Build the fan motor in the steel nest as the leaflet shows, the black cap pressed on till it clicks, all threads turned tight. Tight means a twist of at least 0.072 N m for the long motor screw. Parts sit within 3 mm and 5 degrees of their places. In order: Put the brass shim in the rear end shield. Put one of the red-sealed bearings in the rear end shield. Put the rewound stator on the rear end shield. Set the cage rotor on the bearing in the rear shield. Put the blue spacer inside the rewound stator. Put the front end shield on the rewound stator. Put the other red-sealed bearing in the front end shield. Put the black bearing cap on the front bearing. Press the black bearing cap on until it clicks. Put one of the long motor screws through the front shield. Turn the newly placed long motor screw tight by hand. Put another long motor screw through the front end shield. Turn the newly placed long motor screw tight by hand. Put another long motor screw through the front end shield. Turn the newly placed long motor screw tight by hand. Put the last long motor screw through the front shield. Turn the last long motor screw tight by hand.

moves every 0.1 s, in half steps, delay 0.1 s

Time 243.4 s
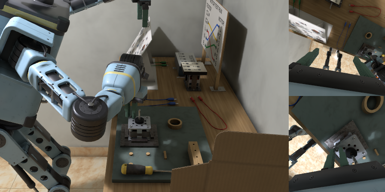C529 R492663502500600500598500482015e466618430 L501593581500600500518500402110e461572638

R500500500499390498500
R500502500499390498500
R502500499499390498500
R500500500499390498500e502490499
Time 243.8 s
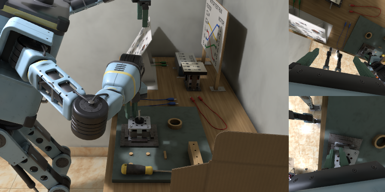C529 R492663502500600500580500560015e467617430 L501593581500600500518500402110e461572638

R500500500500390500500
R500500500500388500500
R500500500499388498500
R500500500499390498500
